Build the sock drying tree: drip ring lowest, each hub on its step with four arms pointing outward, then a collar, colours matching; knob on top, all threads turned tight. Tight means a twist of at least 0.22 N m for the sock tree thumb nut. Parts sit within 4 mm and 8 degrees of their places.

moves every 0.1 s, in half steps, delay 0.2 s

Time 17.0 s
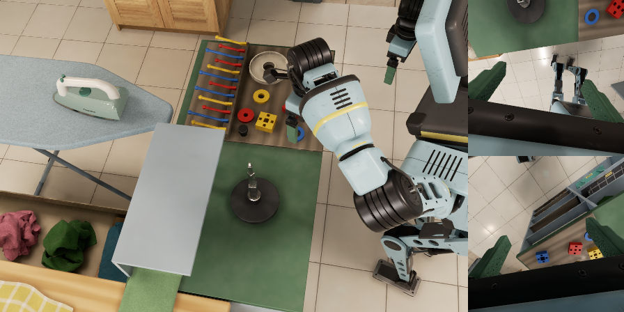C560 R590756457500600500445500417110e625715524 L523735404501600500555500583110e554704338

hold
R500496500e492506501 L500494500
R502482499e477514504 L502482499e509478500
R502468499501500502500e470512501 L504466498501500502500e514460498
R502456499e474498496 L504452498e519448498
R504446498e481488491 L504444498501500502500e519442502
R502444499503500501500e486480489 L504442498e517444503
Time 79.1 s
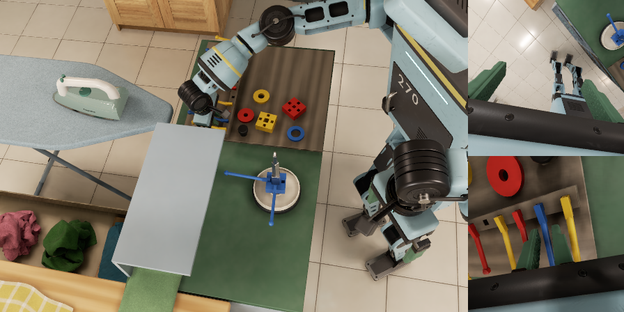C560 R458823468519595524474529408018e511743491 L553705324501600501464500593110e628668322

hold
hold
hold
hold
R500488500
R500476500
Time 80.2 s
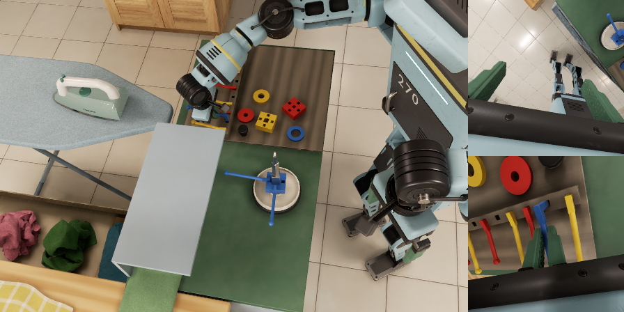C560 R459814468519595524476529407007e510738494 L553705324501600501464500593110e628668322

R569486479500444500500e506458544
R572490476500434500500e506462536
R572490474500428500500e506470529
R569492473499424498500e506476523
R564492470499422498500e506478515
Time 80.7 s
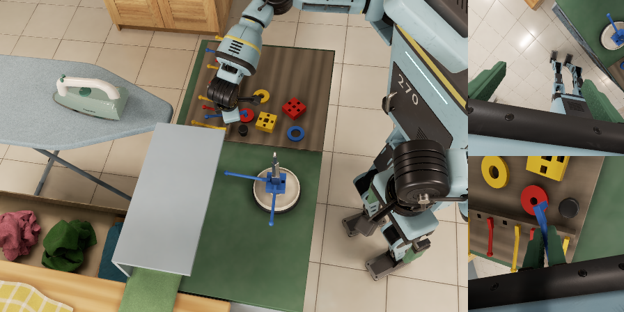C560 R476810463503595530522529407007e511727506 L553705324501600501464500593110e628668322

R560492469500422500500e505482509
R556492464500424500500e503484503
R553494458499424498500e501486498
R550492455499422498500e500486492
R547492452500422500500e499488488
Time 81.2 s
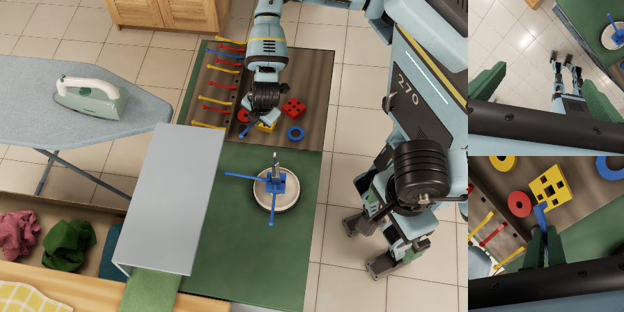C560 R493807454482595525579529447007e513722510 L553705324501600501464500593110e628668322

R543492447498424501500e498490484
R540492441498424499500e499488480
R539494437499422498500
R536492434500422500500
R535492430500424500500
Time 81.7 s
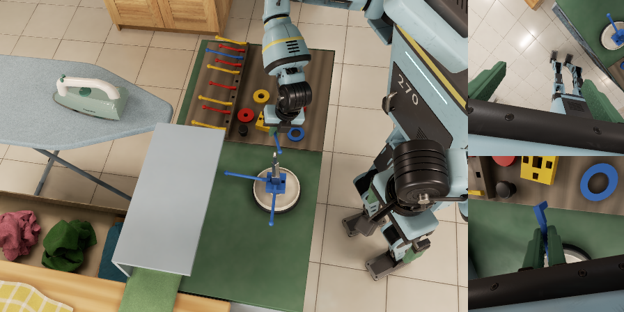C560 R505805440471596506595528515007e512718506 L553705324501600501464500593110e628668322

R534492426499424498500e498490463
R532490421498422499500e499488459
R532490414498422499500
R534492412499424498500
R530492415500436500500
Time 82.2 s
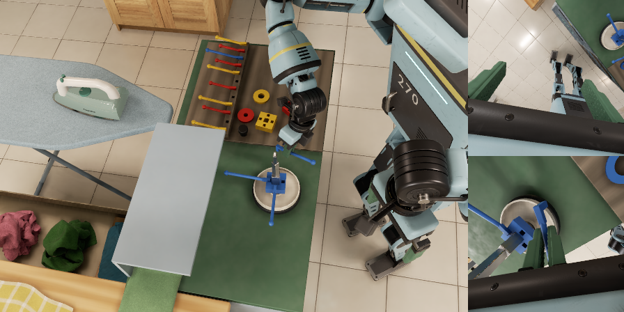C560 R515803420476596485560527575007e512716496 L553705324501600501464500593110e628668322

R525496425498452501500
R509506450500470500500
R488516480500488500500
R485516498
R490508503
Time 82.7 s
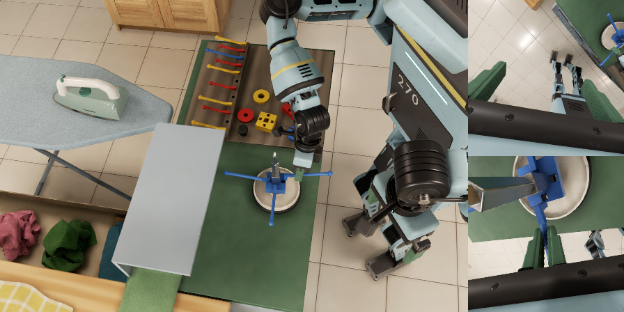C560 R520803401485596476520526594007e512717483 L553705324501600501464500593110e628668322

hold
hold
hold
R501506502498500501500
R501512502496500499500
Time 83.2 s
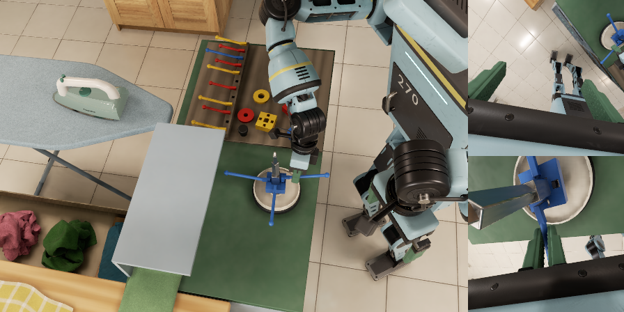C560 R519805401485596476521527594007e512718483 L553705324501600501464500593110e628668322

R500516500e499504498
R502514499e500502494
R502508499
hold
hold
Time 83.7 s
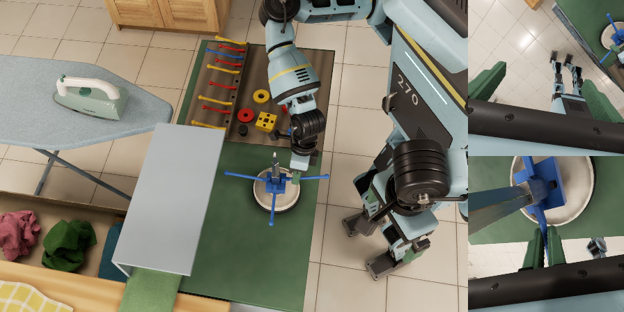C560 R519808401486595474521529594007e511720483 L553705324501600501464500593110e628668322

hold
R500510500
R502518499
R502518499
R502514499
hold
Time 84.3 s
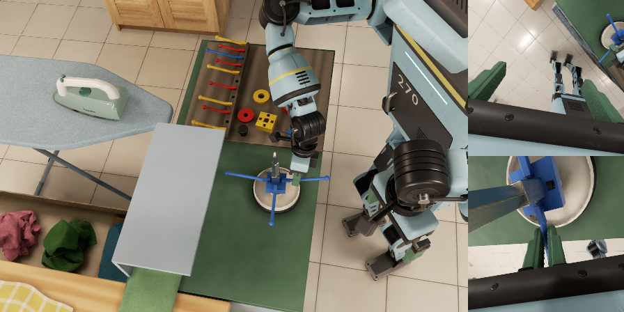C560 R519810401485595474521529593007e511721482 L553705324501600501464500593110e628668322

hold
R500502500500500500515
R500500500
hold
hold
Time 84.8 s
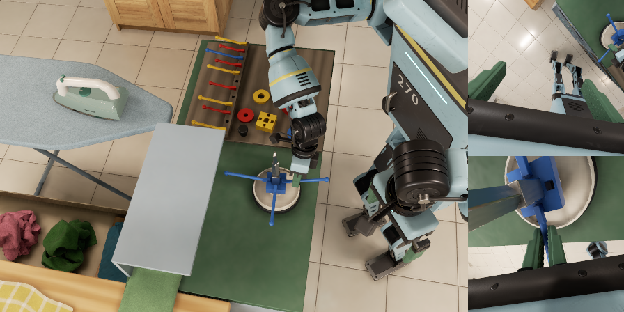C560 R519812401485595474520529594022e511722482 L553705324501600501464500593110e628668322

hold
R500498500
hold
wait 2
R502480506
R501460518500504500500
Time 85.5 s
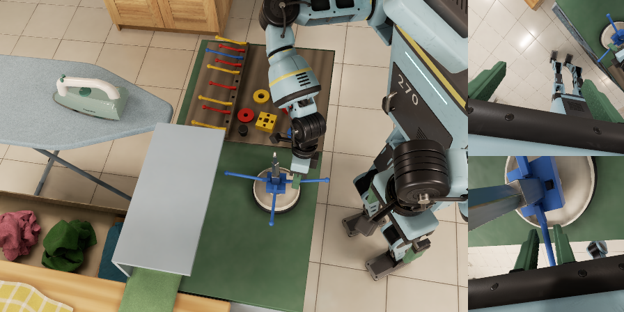C560 R519811401485595474521529593022e511722482 L553705324501600501464500593110e628668322

R489466549500516500500
R470486579501532502500
R454500604501552502500e504492582
R447506616501566502496e507496585
R447508614501574504500e510504580
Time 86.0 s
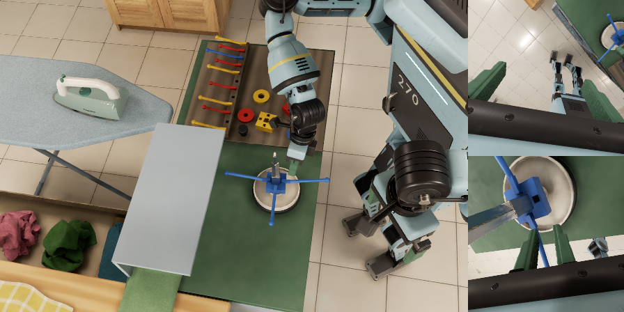C560 R515805414480595477537529588022e511718497 L553705324501600501464500593110e628668322

R452510611501578504500e511510570
R454506604501578504500e513508561
R457508601503578503500e512510551
R459506599503578503500
R462506596502578501500e514528550
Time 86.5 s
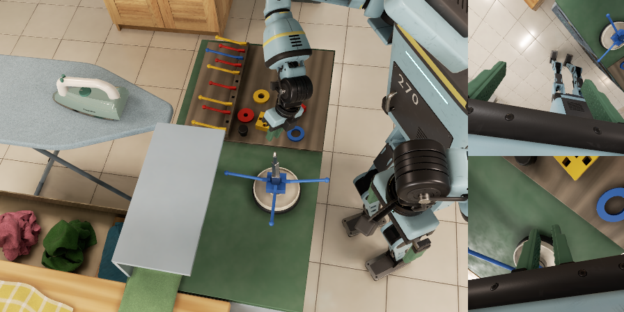C560 R501807444467594497585531543018e515720516 L553705324501600501464500593110e628668322

R466508594504578501500e513530546
R466506594504578501500e512520536
R467504590504578501500e513510532
R469506591504578501500e514510527
R469506591504578501500e513508525
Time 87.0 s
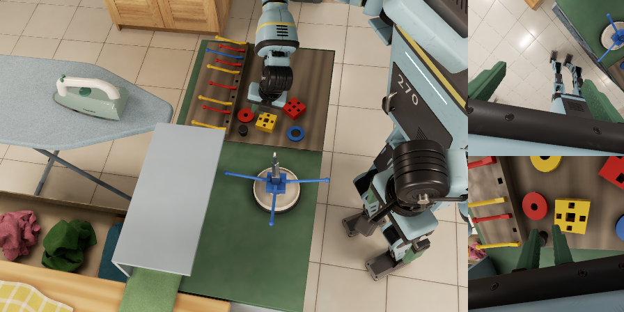C560 R492808468471594520593532481018e518725526 L553705324501600501464500593110e628668322

R469506591504578499500e513508523
R472508593504578499500e510510522
R469504591504576499500
R468508596504576499500
R465506599502576499500
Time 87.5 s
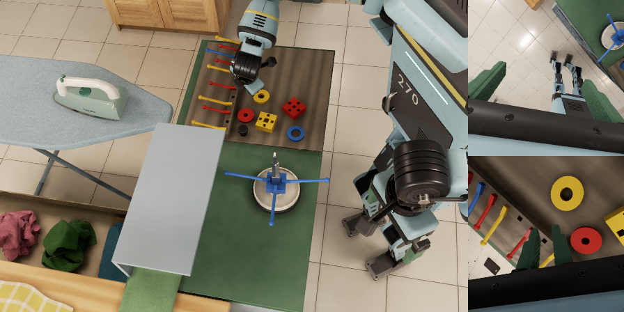C560 R483810493494593537555534424018e521727534 L553705324501600501464500593110e628668322

R464506601501574498500
R463508599501568498500e499514496
R466508588501554498500e495512489
R471506574502540499500
R484514554502524499500
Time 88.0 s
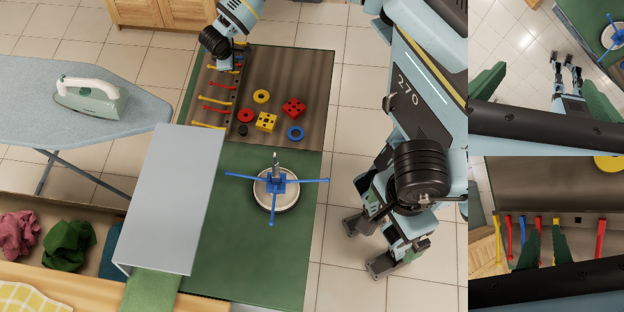C560 R473812520523592533494535407018e523732536 L553705324501600501464500593110e628668322

R491516534502512501500
R497512518
R500504506500502500500
hold
hold
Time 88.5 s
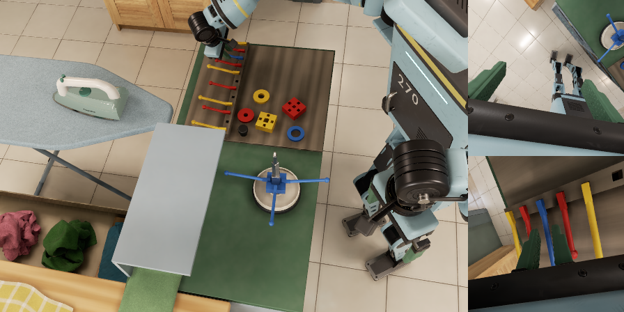C560 R469815533530591528474536411018e522736534 L553705324501600501464500593110e628668322

R505518503502498499500
R510532508
R511534511
R509526510
R505516505
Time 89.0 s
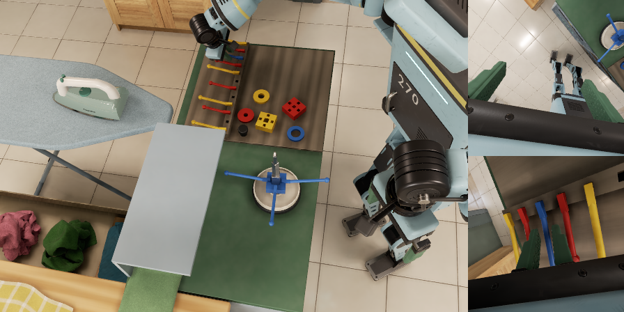C560 R470819533531591528474537411018e522737534 L553705324501600501464500593110e628668322

hold
hold
R500500500501500502482
hold
hold
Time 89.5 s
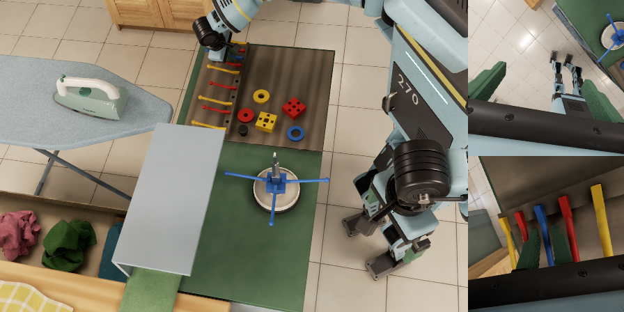C560 R471823535531591528474536411018e522739535 L553705324501600501464500593110e628668322

hold
hold
hold
R500488500
R500476500
R500464500
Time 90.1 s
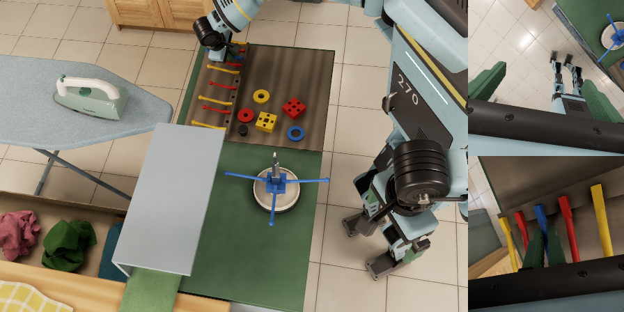C560 R471822535530591528473536411007e523739535 L553705324501600501464500593110e628668322

R501460498
R507462479499504498500
R515470456499510498500e501478502
R525478425500520500500e497480497
R533484402501530502500e493488491
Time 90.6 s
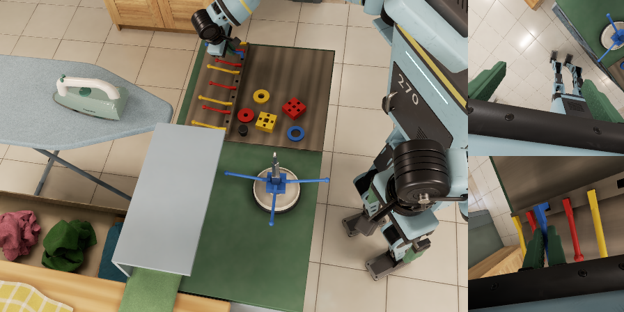C560 R472813532531591527471536411007e524735538 L553705324501600501464500593110e628668322

R537488386501538502500e489492484
R539490379500544500500e488494478
R541490377500550500500e485496477
R541488377500554500500e488496478
R541488377498556501500e488498478
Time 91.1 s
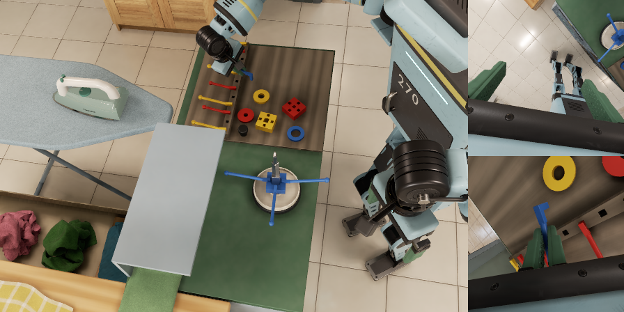C560 R482809503537591517444537426007e522731535 L553705324501600501464500593110e628668322

R538488375498556501500e487496477
R538488375498556501500e486496473
R538490373500558500500e486496471
R536488374500556500500e485494467
R536490376500554500500e484494463
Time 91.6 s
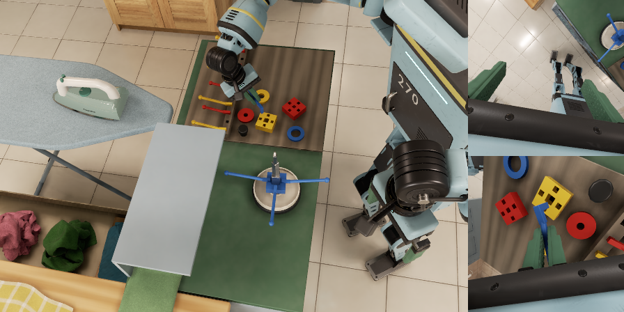C560 R494805466540592495412537469007e518729526 L553705324501600501464500593110e628668322

R534486376498552501500e484492459
R535486378498546501500e484490450
R532490390500540500500e485490446
R529494401500532500500e485492446
R522498415498522501500e488478441
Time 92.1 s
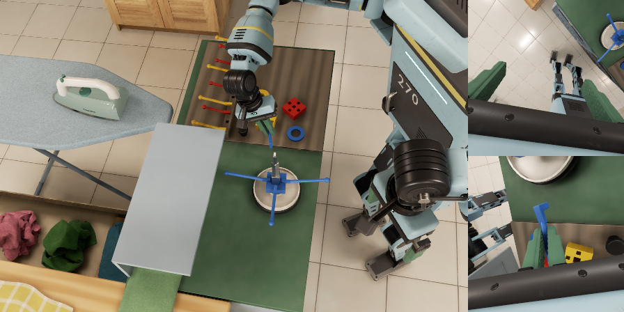C560 R505802434534592479408537511007e513727513 L553705324501600501464500593110e628668322

R517502433498514501500e492454434
R504508453498508501500e497464445
R498518471e496496464
R499514488500500500500e498508484
Re499504496
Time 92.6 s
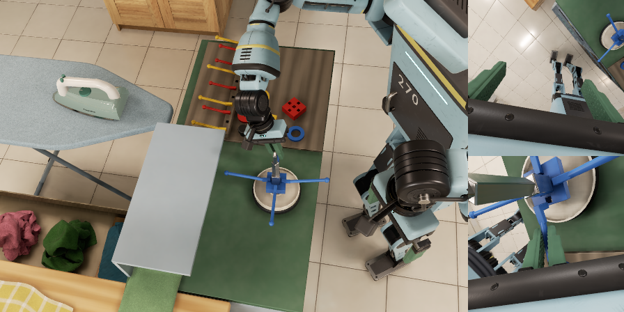C560 R508803418531592475410537522007e511720500 L553705324501600501464500593110e628668322

R498498501
R500500500
hold
R498506501501500502500
R498512501501500504500
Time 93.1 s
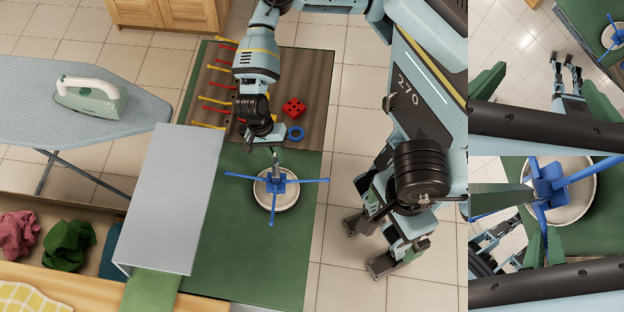C560 R508804417531592475410537522007e511721498 L553705324501600501464500593110e628668322

R500516500
R500516500
R501514502
hold
hold
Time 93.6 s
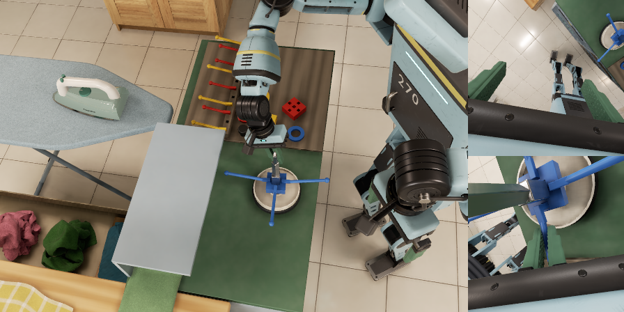C560 R508808417530592475409535522007e511722498 L553705324501600501464500593110e628668322

hold
hold
hold
R500508500
R501518502
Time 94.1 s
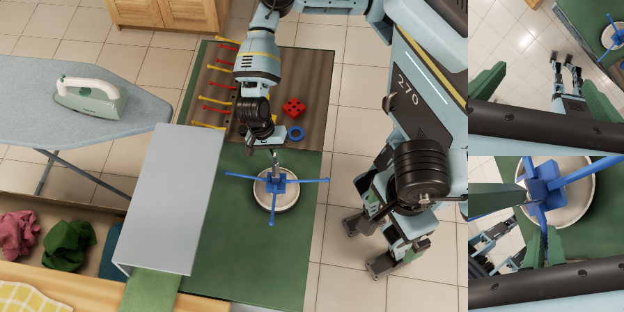C560 R508808417530592475409535522007e511723497 L553705324501600501464500593110e628668322

R501520502
R501514502
R501508502
hold
hold
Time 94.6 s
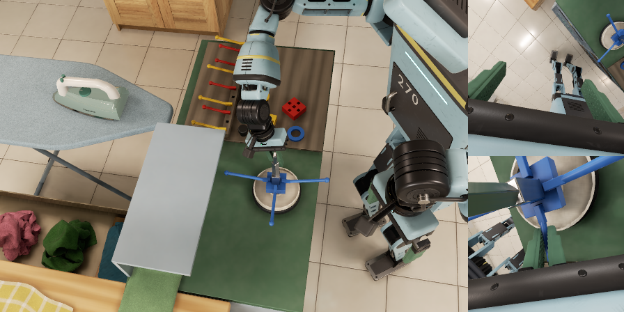C560 R508811417530592475409535522007e510725497 L553705324501600501464500593110e628668322

R500502500500500500515
hold
R500498500501500502500
hold
hold
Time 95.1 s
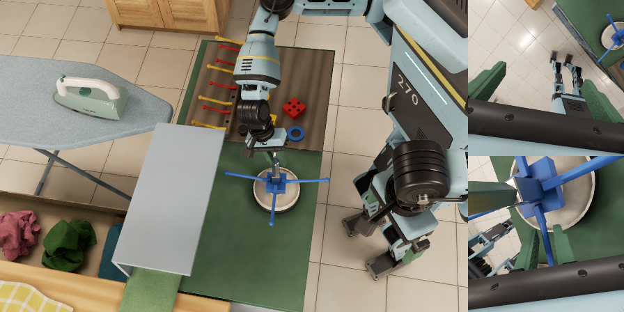C560 R508811417529592474409535522022e510725498 L553705324501600501464500593110e628668322

hold
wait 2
R493480504
R489456511
R495436518493496504500e510460537
R506432529487490512500
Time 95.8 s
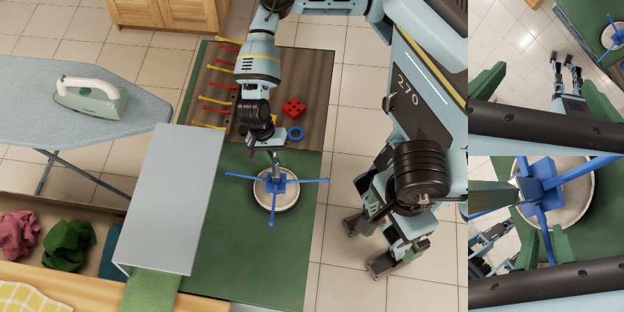C560 R507810418529592475409535522022e511724498 L553705324501600501464500593110e628668322

R525448560479486520500
R545474589470480525540
R552492600463476525540
R553504595459476524540
R548532578460478521532
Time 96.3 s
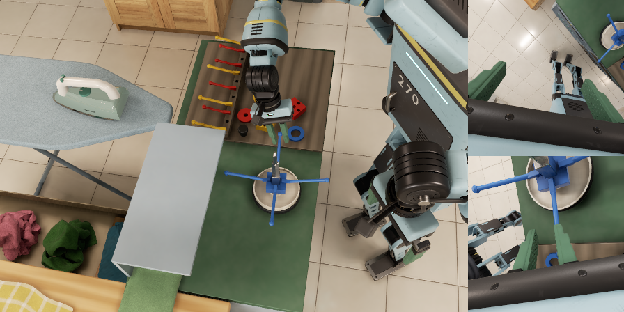C560 R513796434518590459402521504039e521717530 L553705324501600501464499593110e628668322

R540558562463480516500e578584601
R526572541470484512500e553574558
R510572522479488508500e525552524
R502560508489494505500e502530499
R502550501496498501500
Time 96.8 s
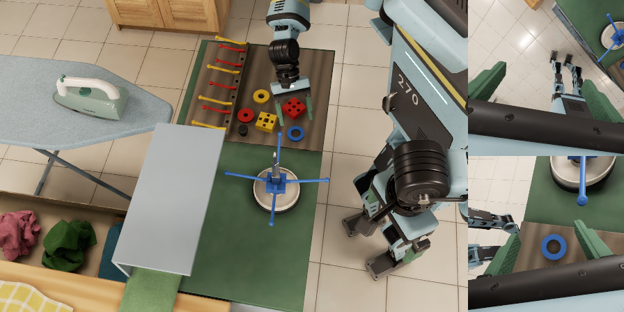C560 R523806450514575435402504483078e537733553 L553705324501600501464500593110e628668322

R500526500498498501500
R500508500
R500500500
hold
R500502500
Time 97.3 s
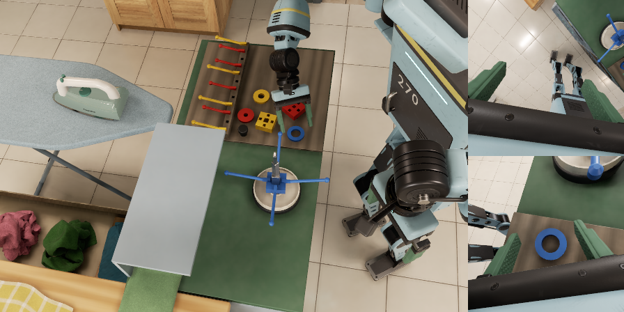C560 R523816451515571431402500479078e537738552 L553705324501600501464500593110e628668322

R500514500
R500528500
R500536500
R498536501499502498500
R498532501
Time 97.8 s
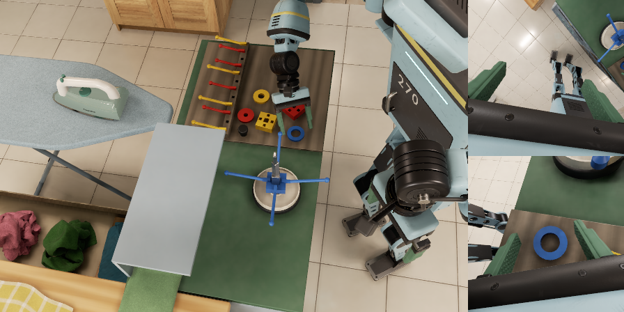C560 R524821451515571431402501479078e536739551 L553705324501600501464500593110e628668322

R500524500500500500500
R500512500
hold
R502504501502500499460
R502504501502500499460
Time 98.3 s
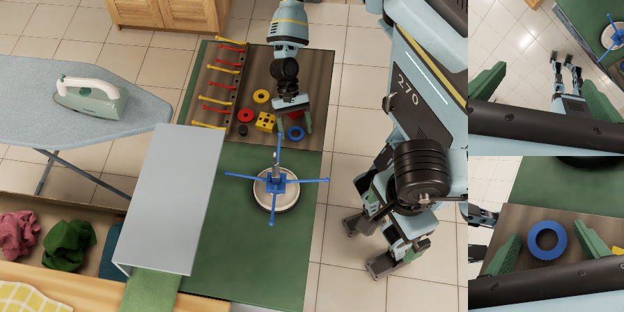C560 R523826451515571431402501480078e534743549 L553705324501600501464500593110e628668322

R501504502500500500460
R500504500500500500460
R500504500502500499490
R500504500502500499490
R500504500500500500490
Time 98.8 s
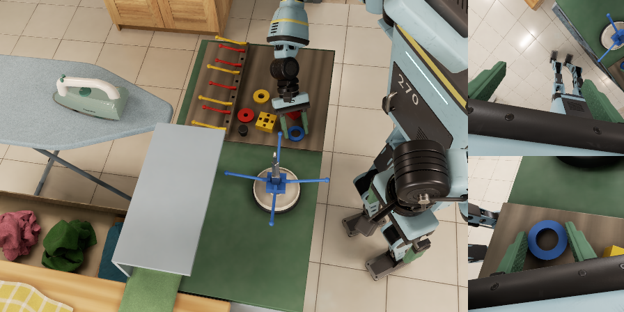C560 R523826451515571431402501480055e534743549 L553705324501600501464500593110e628668322

hold
hold
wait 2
R500480500
R499452498
R496424493
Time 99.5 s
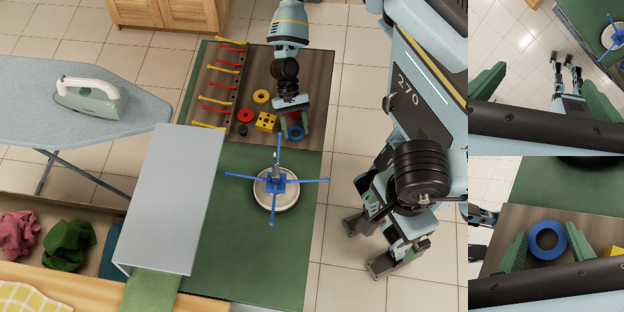C560 R523826451515571431402501480055e535742550 L553705324501600501464500593110e628668322

R496408487500498500500e510462514
R493396473e501460502
R486388456500498500500e486460487
R479388439500496500500
R476398428
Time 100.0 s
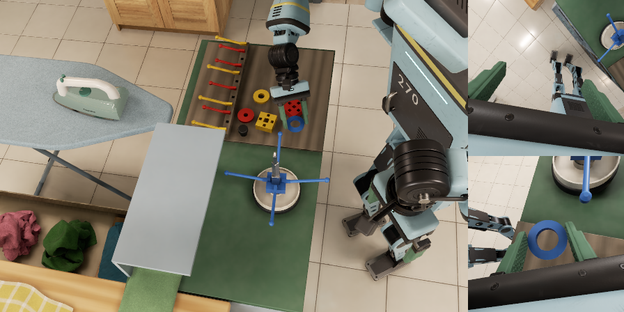C560 R522806448515571431402500479055e537734553 L553705324501600501464500593110e628668322

R471402419500496500500
R470408413500496500500
R467414410498496501500
R467418410498496501500e459456418
R469426411
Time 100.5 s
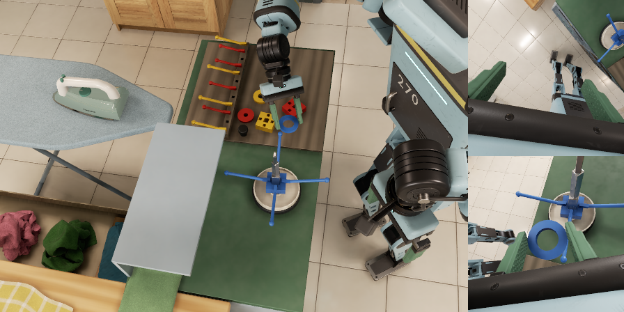C560 R516778428517572433403501476055e525723539 L553705324501600501464500593110e628668322

R471438417500498500500
R475470430
R478496444
R487518466498500501500
R495528489
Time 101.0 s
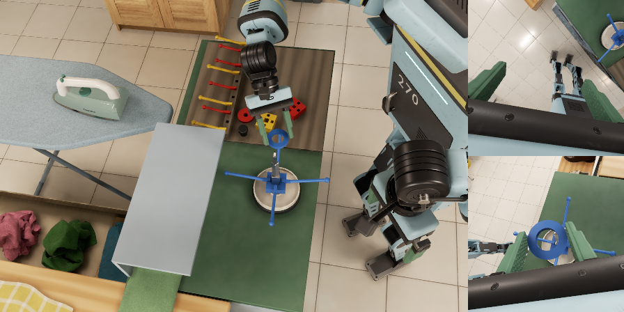C560 R508760405519572433404501473055e516715517 L553705324501600501464500593110e628668322

R498522501
hold
hold
hold
R500524500
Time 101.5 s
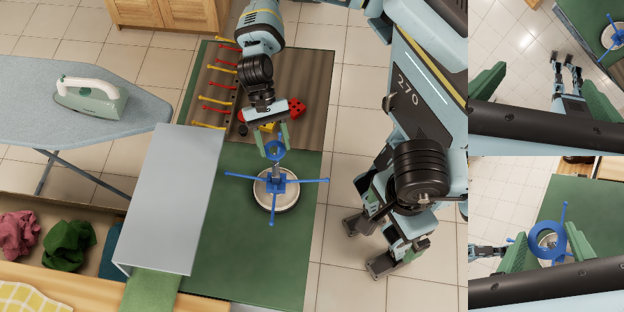C560 R506765401519572433404500473055e514717513 L553705324501600501464500593110e628668322

R501548502
R501572502e495528495
R498586501e493532491
R500594500
R500590500
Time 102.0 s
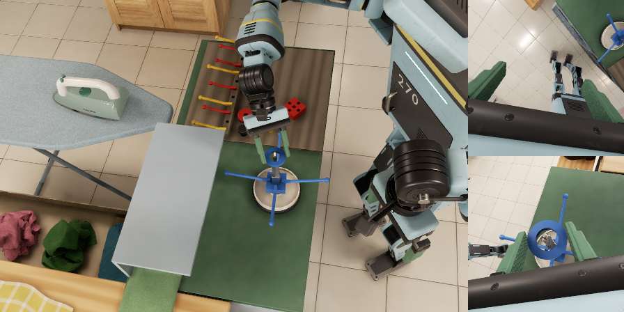C560 R506779401519571433404501473055e513723512 L553705324501600501464500593110e628668322

R500574500
R502558499
R500542500
R501530502
R501514502
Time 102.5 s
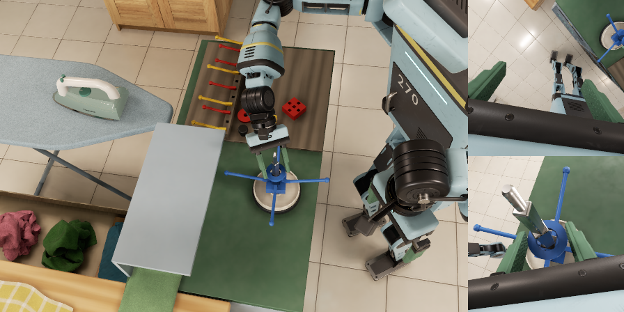C560 R506797401519571433404501473055e512732510 L553705324501600501464500593110e628668322

R500504500
hold
hold
R500518500
R500534500
R500536500
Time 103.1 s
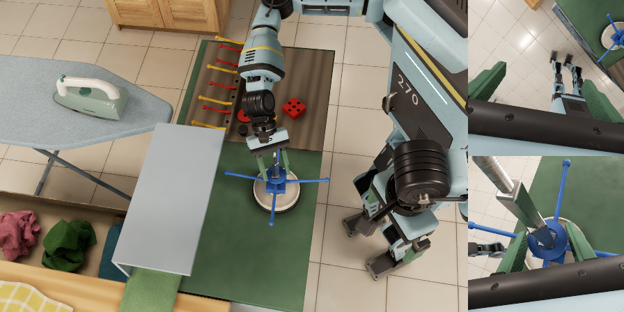C560 R506801401519571433404501473055e512735509 L553705324501600501464500593110e628668322

R500526500
R500516500
hold
hold
hold
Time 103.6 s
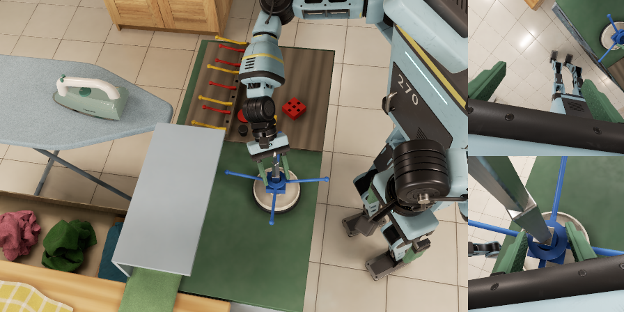C560 R506807401519571432404501473055e512739508 L553705324501600501464500593110e628668322

R500502500500500500513
R500500500
hold
hold
hold
hold
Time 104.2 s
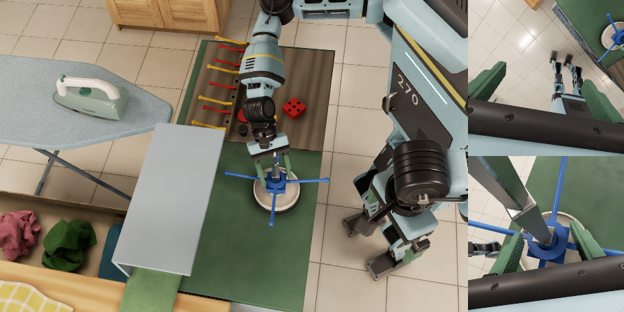C560 R506807401519571432404501473068e512739508 L553705324501600501464500593110e628668322

hold
R495486514
R493468529e506476528
R491444536500496500500
R493436541502490501500
R491456571507474502500
